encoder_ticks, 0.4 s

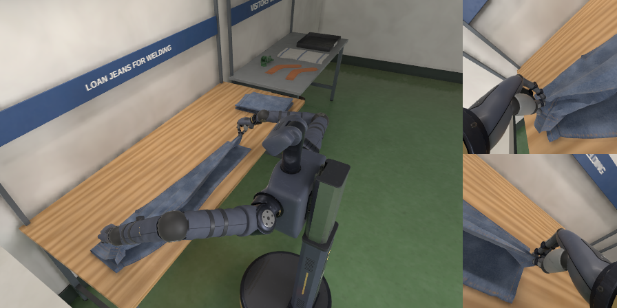R joints 31 84 -33 107 61 -42 31, 557 -450 124, 25 0 -97, 97 0 25, 0, tips 16 38 125, 25 49 125, 6 48 125, -10 43 56, -22 41 51. L joints -40 130 -1 83 10 14 115, 610 493 125, 17 -2 -99, -98 13 -17, 0, tips 17 -49 124, 24 -61 125, 4 -33 117, -10 -43 56, -22 -42 51. Torso joints 622. Base. Camera -240 824 1184, 44 -64 -63, -84 -54 -4
2400,3005,1668,3263,2739,1573,2401,0,16,38,125,25,49,125,6,48,125,-10,43,56,-22,41,51,1590,3528,2036,2991,2159,2202,3357,0,17,-49,124,24,-61,125,4,-33,117,-10,-43,56,-22,-42,51,622,0,0,2048

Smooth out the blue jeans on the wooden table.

2366,3039,1656,3286,2701,1629,2456,0,20,77,104,17,30,115,4,32,114,-10,44,56,-21,41,51,1593,3512,2037,3003,2152,2195,3344,0,20,-80,105,21,-43,118,4,-31,116,-11,-43,56,-21,-41,52,622,0,0,2048
